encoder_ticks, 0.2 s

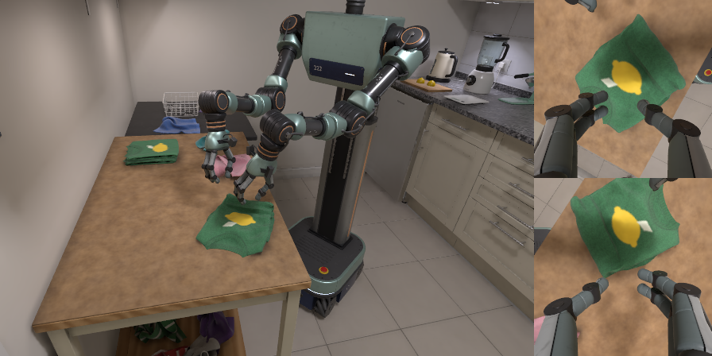R joints 38 -12 67 3 -98 6, 628 -83 122, 11 24 -96, 99 2 12, 40, tips 0 -29 145, 12 28 146, -12 28 147. L joints 42 -13 60 3 -93 -10, 648 66 122, 13 -24 -96, -94 29 -20, 40, tips 0 29 146, 12 -28 146, -12 -28 146. Torso joints 748. Base. Camera 1219 582 632, -68 -54 -50, -65 76 5
2486,1909,2814,2086,934,2112,40,0,-29,145,12,28,146,-12,28,147,2530,1899,2731,2083,988,1937,40,0,29,146,12,-28,146,-12,-28,146,748,0,0,2048

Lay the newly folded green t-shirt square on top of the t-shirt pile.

2486,1908,2814,2085,934,2112,40,0,-29,145,12,28,146,-12,28,147,2529,1900,2733,2084,987,1936,40,0,29,146,12,-28,146,-12,-29,146,748,-5,-50,2097
